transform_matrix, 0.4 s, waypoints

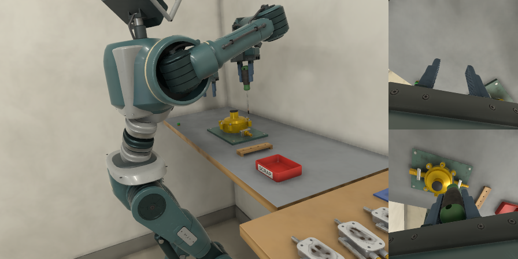R 455 32 239, -1 -2 -100, 39 -92 2, 32. L 483 402 135, 0 0 -100, 50 -87 0, 50. Base. Camera -234 -866 380, 41 87 -29, 88 -45 -11
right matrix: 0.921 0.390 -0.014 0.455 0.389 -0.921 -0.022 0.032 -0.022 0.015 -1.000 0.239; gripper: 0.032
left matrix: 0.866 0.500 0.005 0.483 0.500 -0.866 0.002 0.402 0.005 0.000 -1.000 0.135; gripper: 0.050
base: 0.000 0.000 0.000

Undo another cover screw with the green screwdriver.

right matrix: 0.901 -0.434 -0.020 0.456 -0.434 -0.901 -0.004 0.043 -0.017 0.013 -1.000 0.247; gripper: 0.000
